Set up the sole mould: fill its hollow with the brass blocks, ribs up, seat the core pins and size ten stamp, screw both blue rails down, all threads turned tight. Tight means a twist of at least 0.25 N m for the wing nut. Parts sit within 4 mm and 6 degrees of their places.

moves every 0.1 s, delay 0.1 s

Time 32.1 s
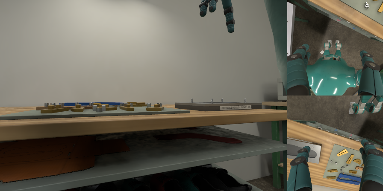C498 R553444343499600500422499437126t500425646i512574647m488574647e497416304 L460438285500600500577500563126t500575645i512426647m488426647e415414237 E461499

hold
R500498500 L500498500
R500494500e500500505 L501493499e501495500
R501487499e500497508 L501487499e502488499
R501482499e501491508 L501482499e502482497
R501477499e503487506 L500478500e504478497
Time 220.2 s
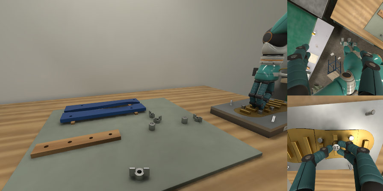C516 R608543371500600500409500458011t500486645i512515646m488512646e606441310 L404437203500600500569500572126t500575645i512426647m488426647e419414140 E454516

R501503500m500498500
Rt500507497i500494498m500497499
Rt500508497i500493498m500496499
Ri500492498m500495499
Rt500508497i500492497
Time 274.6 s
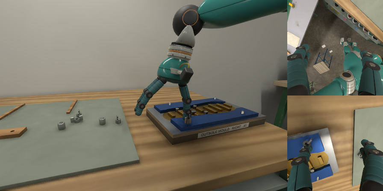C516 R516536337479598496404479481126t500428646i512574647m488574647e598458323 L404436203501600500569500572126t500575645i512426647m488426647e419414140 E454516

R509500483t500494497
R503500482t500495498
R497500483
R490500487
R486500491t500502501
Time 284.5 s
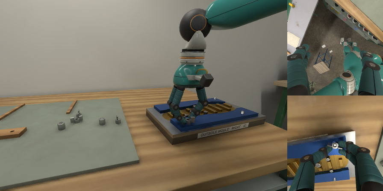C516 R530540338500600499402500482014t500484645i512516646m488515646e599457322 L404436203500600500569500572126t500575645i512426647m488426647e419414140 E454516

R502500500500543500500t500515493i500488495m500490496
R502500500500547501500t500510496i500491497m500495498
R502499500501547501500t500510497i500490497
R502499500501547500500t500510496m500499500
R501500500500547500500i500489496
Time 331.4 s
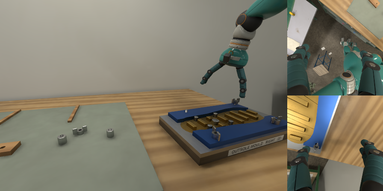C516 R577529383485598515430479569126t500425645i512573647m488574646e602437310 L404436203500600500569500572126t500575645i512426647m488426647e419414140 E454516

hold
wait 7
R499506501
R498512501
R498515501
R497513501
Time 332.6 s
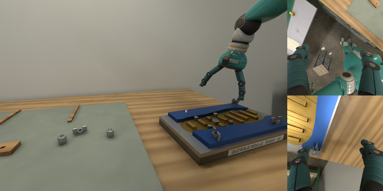C516 R576533383485598514430479568126t500425645i512573647m488574646e603439312 L404436203500600500569500572126t500575645i512426647m488426647e419414140 E454516

R492509501
R487506501
R487503505
R489501510
R494500513
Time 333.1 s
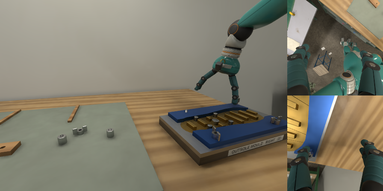C516 R571536385485598514430479569126t500423645i512573647m488574646e603443314 L404436203500600500569500572126t500575645i512426647m488426647e419414140 E454516

R498500516
R504500516t500504501
R509500514t500504502
R515500510
R517500505t500502501
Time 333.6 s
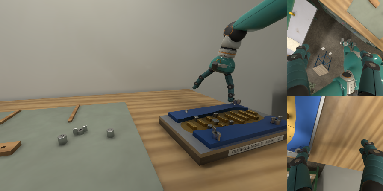C516 R573535392485598514431479569126t500425646i512573647m488574646e603451317 L404436203500600500569500572126t500575645i512426647m488426647e419414140 E454516

R518500498
R516500492
R511500487t500497498
R506500484t500494498
R499501482t500491496
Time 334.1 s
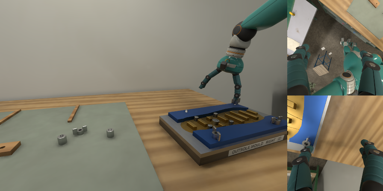C516 R579535390485598516430478568123t500433648i512573647m488574646e603447315 L404436203500600500569500572126t500575645i512426647m488426647e419414140 E454516

R492501480t500488496
R485500483t500491496
R483499492t500496498
R483500500
R485501505t500501501
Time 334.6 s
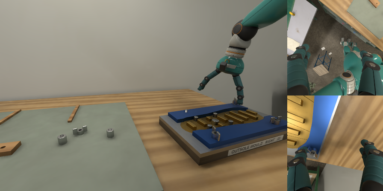C516 R573535384485598515430479568126t500419642i512573647m488574646e603442313 L404436203500600500569500572126t500575645i512426647m488426647e419414140 E454516

R489500510t500504502
R493500514t500506503
R499500516t500507503
R505500516t500507503
R511500514t500507503
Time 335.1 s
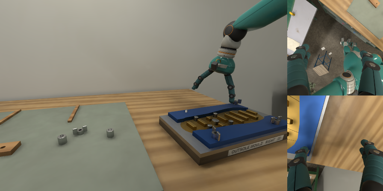C516 R571535390484598514431479569126t500422644i512573647m488574646e603450317 L404436203500600500569500572126t500575645i512426647m488426647e419414140 E454516

R516500511t500506503
R517501503t500502501
R518500497
R515500492t500497499
R511500487t500496498
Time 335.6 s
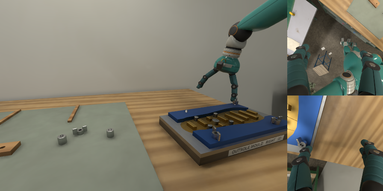C516 R578535392484598515431478569126t500431648i512573647m488574646e603448316 L404436203500600500569500572126t500575645i512426647m488426647e419414140 E454516

R505501484t500494497
R500501481t500489496
R492502479t500485495
R485502479t500482493
R479501486t500489495
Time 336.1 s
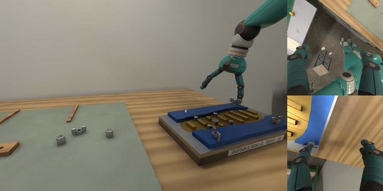C516 R578536385485598515429479567126t500424645i512573647m488574646e602442313 L404436203500600500569500572126t500575645i512426647m488426647e418414140 E454516

R482499498
R486501505t500501500
R490501511t500504502
R495500515t500507503
R500500516t500508504
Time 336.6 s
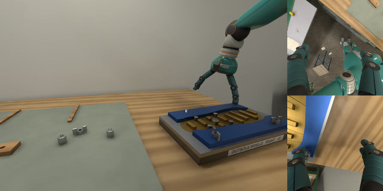C516 R570535387485598514430479569126t500417641i512573647m488574646e603444315 L404436203500600500569500572126t500575645i512426647m488426647e418414140 E454516

R506500515t500508504
R511500514t500508504
R517501511t500508503
R518502504t500503501
R518500497
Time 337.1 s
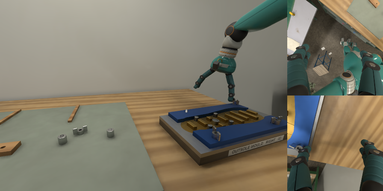C516 R575535393484598514431479569126t500429647i512573647m488574646e603451317 L404436203500600500569500572126t500575645i512426647m488426647e419414140 E454516

R515500491t500497499
R510500487t500496499
R505501483t500494498
R498502481t500490497
R491502479t500487495
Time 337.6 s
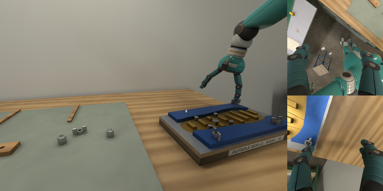C516 R580535389485597517430478567122t500434649i512573647m488574646e603444314 L404436203500600500569500572126t500575645i512426647m488426647e418414139 E454516

R484502482t500487495
R482500491t500495497
R484500500t500498499
R486501506t500501500
R490501511t500504502
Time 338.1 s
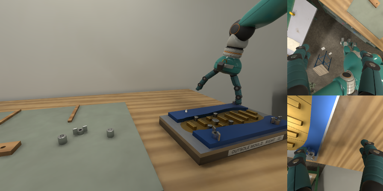C516 R572535385485598515430479568126t500417642i512573647m488574646e602442314 L404436203500600500569500572126t500575645i512426647m488426647e419414140 E454516

R494500514t500506503
R500500515t500507504
R505500515t500508504
R511500513t500509504
R517501512t500508503
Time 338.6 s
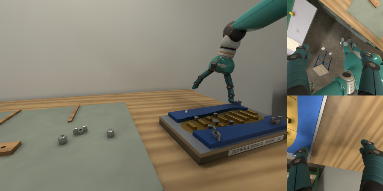C516 R571535391485598514431479569126t500423645i512573647m488574646e603450317 L404436203500600500569500572126t500575645i512426647m488426647e419414140 E454516

R518501504
R518500497
R514499491t500497499
R509500487t500495498
R504501484t500493497
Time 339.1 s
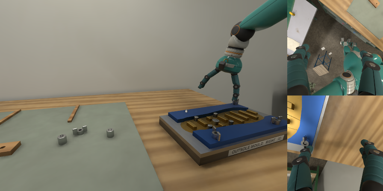C516 R579535391484598516430478568123t500434649i512573647m488574646e603446315 L404436203500600500569500572126t500575645i512426647m488426647e419414140 E454516

R500500481t500489496
R498495483t500486495
R497490486t500483494e494486497
R502487492497501499500t500486494e494489498
R506489494496499497500t500492496
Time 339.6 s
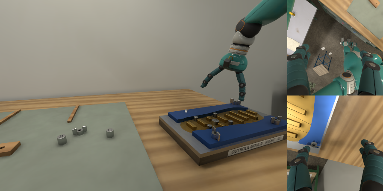C516 R579532386485598515429479568126t500423644i512573647m488574646e601439313 L404436203500600500569500572126t500575645i512426647m488426647e419414140 E454516

R506495497t500501501
R503498499t500506503
hold
hold
hold
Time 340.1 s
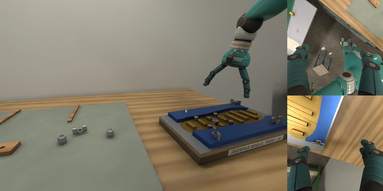C516 R581530384487598512428483567126t500424645i512573647m488574646e600437312 L404436203500600500569500572126t500575645i512426647m488426647e419414140 E454516

R502501499499499499500
R510504492496496495500
R518507484493492491500
R518507483492492491500
R513505488494495493500
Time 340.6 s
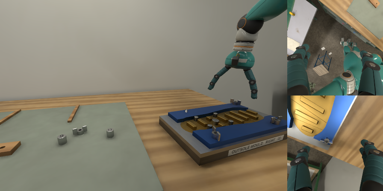C516 R586532380495600504422494562126t500424645i512573647m488574646e600437313 L404436203500600500569500572126t500575645i512426647m488426647e419414140 E454516

R507502494497497496500
hold
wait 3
Rt500497497i500496500m500496500
Rt500508503i500483505m500482505
Rt500525508i500480505m500480505
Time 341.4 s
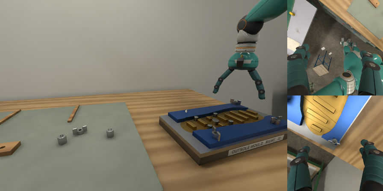C516 R589533377500600500420500560126t500424645i512572647m488572647e599437313 L404436203500600500569500572126t500575645i512426647m488426647e419414140 E454516

Ri500480504m500480504
Rt500522505i500480502m500480502
Rt500513502i500480501m500480501
Rt500509501i500481500m500480500
Rt500507500i500485499m500485499
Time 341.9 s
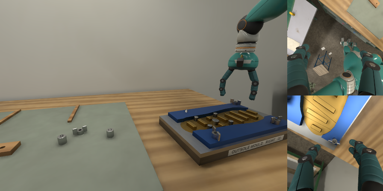C516 R589533377500600500420500560073t500452653i512542652m488542652e599437313 L404436203500600500569500572126t500575645i512426647m488426647e419414140 E454516

Rt500507499i500490498m500489498
Rt500507498i500493497m500493497
Rt500508497i500494497m500494497
Rt500509497i500494497m500495497
R500501500t500518494i500492498m500493498
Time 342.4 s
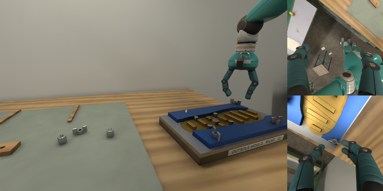C516 R589533377500600500420500560041t500466651i512524649m488523649e599437313 L404436203500600500569500572126t500575645i512426647m488426647e419414140 E454516

R500504499t500513495i500496498m500496498
R500508499m500498499
R501511499
R500512500
R500511500
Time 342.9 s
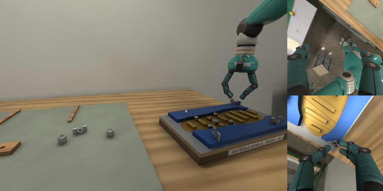C516 R589536377500600500420500560021t500480646i512519646m488518646e600440314 L404436203500600500569500572126t500575645i512426647m488426647e419414140 E454516

R500508500
R500505500
hold
hold
hold
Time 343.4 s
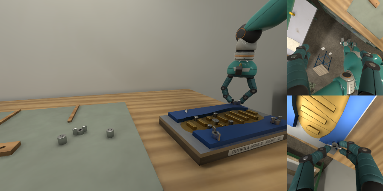C516 R589539377500600500420500560021t500480646i512519646m488518647e601442314 L404436203500600500569500572126t500575645i512426647m488426647e419414140 E454516

R500500500500503500500t500501500m500499500
R501500500500508500500t500508497i500495498m500495498
R501500500500517501500t500503500i500497500m500497500
R501499499500526501500t500506498i500496499m500496499
R501499498500536500500t500514495i500490497m500490497
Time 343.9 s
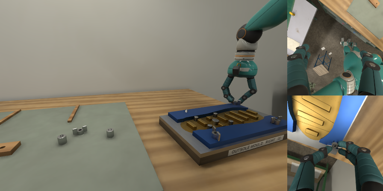C516 R589539377499600500432499573015t500484645i512516646m488515646e601441314 L404436203500600500569500572126t500575645i512426647m488426647e419414140 E454516

R501500498500543500500t500517492i500487495m500487495
R500500498500546501500t500508497i500493498m500495498e494494501
R500500498501547501500t500500501i500497500m500502502
R499500498501547500500i500498500
R499500498500546500500t500499501
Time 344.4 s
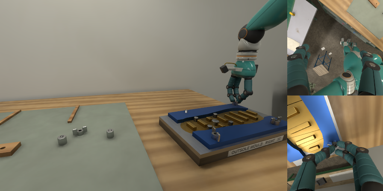C516 R590539376500600501514499599002t500491643i512513646m488508645e598438314 L404437203500600500569500572126t500575645i512426647m488426647e419414140 E454516

R499501498500543501500
R498501498500540501500t500498501m500501500
R498501499500535500500i500498500m500502501
R498501499500530500500t500497502i500499500
R499501499501525500500m500502501e499498499
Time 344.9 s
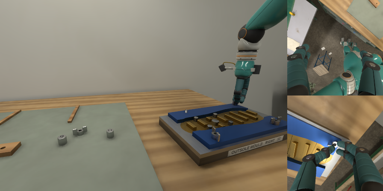C516 R590539375500600500573500568004t500491643i512513646m488510646e595436315 L404437203500600500569500572126t500575645i512426647m488426647e419414140 E454516

R499501500501519500500t500496502
R499501500500511500500m500502500
Rt500495502i500500499
Ri500501500
hold
R500501500500502500500
Rt500495502m500501500
hold
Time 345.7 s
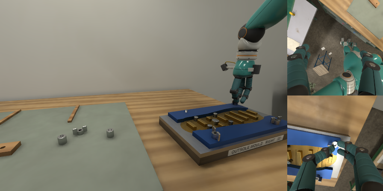C516 R589539375500600501583500555005t500491643i512513646m488513646e595436315 L404436203500600500569500572126t500575645i512426647m488426647e419414140 E454516

hold
Re505503499
Re510506498
hold
Rt500495502e509506498
Re511507497
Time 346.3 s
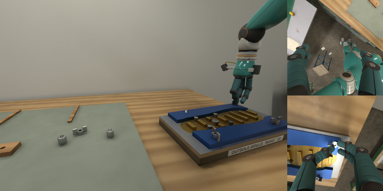C516 R589539375500600501583500555006t500491643i512513646m488513646e598437314 L404437203500600500569500572126t500575645i512426647m488426647e419414140 E454516

hold
Re507506498
hold
R500501500e506506499
Re507506499
